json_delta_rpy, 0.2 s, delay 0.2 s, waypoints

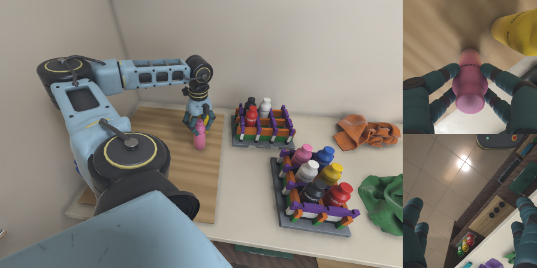R 379 -285 1163, 0 0 -100, 0 100 0, 112, tips 19 -66 131, 19 66 131, -19 66 131, -19 -66 131. L 314 511 997, 0 0 -100, 99 15 0, 24, tips 19 20 131, 19 -20 131, -19 -22 131, -19 23 131. Base. Head 62 45. Camera 90 73 1454, 33 62 -71, 88 -47 0

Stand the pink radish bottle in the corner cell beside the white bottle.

{"right": {"position": {"x": 0.7, "y": -0.1, "z": -0.2}, "rotation": {"roll": 0.0, "pitch": -0.1, "yaw": 0.0}}, "left": {"position": {"x": 0.9, "y": 0.1, "z": 6.6}, "grip": 0.06, "thumb": {"thumb_x": 0.0, "thumb_y": -10.0, "thumb_z": -4.0}, "index": {"index_x": 0.0, "index_y": 16.0, "index_z": -6.0}, "middle": {"middle_x": 0.0, "middle_y": 16.0, "middle_z": -6.0}, "ring": {"ring_x": 0.0, "ring_y": -15.9, "ring_z": -5.5}}, "base": {"forward": -0.1, "left": 0.0, "turn_left": 0.0}, "head": {"pan": -0.5, "tilt": -0.1}}
